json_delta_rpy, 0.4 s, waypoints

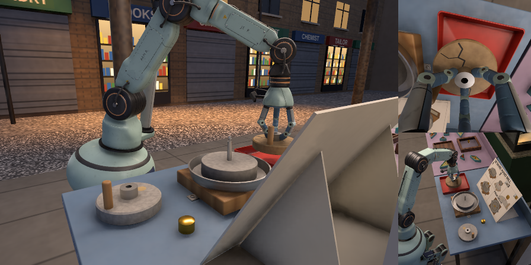R 491 91 923, 0 1 -100, 77 64 0, 30, tips 0 -23 147, 20 12 146, -21 12 147. Base. Camera 593 -703 1118, -41 88 -24, 90 43 1

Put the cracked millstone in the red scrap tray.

{"arm": {"position": {"x": 15.0, "y": 14.0, "z": -21.1}, "rotation": {"roll": -0.3, "pitch": 0.0, "yaw": 0.5}, "grip": 0.11, "thumb": {"thumb_x": 0.0, "thumb_y": 23.8, "thumb_z": -12.0}, "index": {"index_x": -26.6, "index_y": -16.1, "index_z": -16.9}, "middle": {"middle_x": 29.2, "middle_y": -18.8, "middle_z": -19.1}}, "base": {"forward": 0.1, "left": 0.1, "turn_left": 0.0}}
